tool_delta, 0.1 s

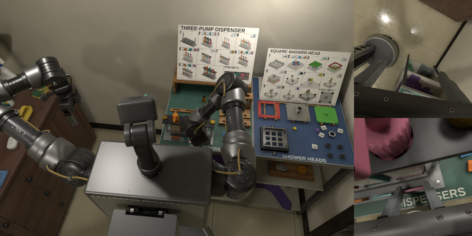R 57 1169 706, 7 87 49, 99 0 -15, 43. L -497 891 698, 0 100 0, -5 0 100, 110. Base. Camera 2057, -4 81 59, 100 6 0

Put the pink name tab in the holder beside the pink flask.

R499501500500500500511 L500500500 B500500500
